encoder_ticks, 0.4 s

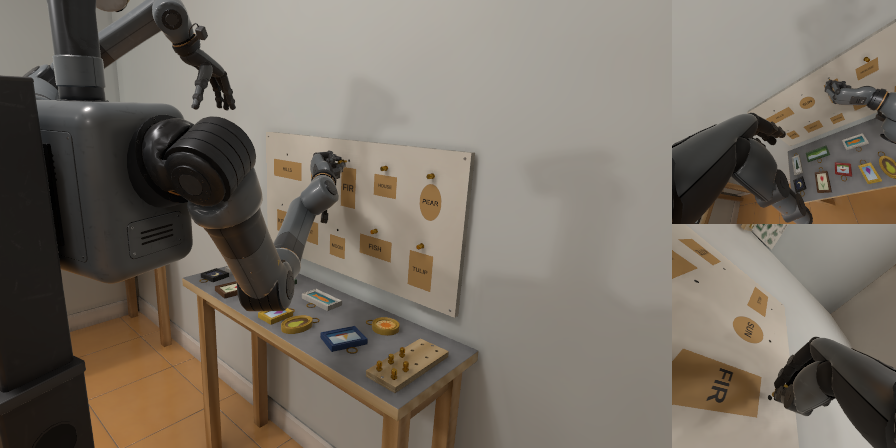R joints 28 -2 -12 80 -35 4 -36, 762 -62 423, 97 -22 15, 15 92 35, 0, tips 17 40 123, 24 53 123, 6 57 124, -14 43 57. L joints 85 77 -39 103 -96 98 -135, 505 169 584, 0 0 -100, -100 0 0, 96, tips 17 13 122, 29 -106 123, 6 -107 125, -18 -107 121. Torso joints 688. Base. Camera -380 -667 596, 85 46 -26, 48 -88 2
2371,2031,1909,2960,1648,2089,1637,0,17,40,123,24,53,123,6,57,124,-14,43,57,3018,2926,1607,3222,960,3168,507,96,17,13,122,29,-106,123,6,-107,125,-18,-107,121,688,0,0,2048

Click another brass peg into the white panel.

2358,2030,1903,2976,1643,2084,1638,0,19,67,110,24,46,120,6,35,111,-14,43,56,3018,2925,1607,3221,960,3168,506,96,17,13,122,29,-106,123,6,-107,125,-18,-107,121,688,0,0,2048
